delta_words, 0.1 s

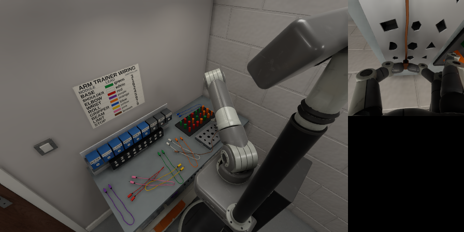R 413 1016 1010, 31 87 39, -68 -8 73, 6, tips 0 -17 157, 30 107 171, 0 13 160, -30 105 172. Base. Camera 1084, -1 67 74, 100 2 0

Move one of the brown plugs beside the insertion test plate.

R right 4 down 24 away 1 tipaway 0 close 6t500516490i500501499m500472481r500503498
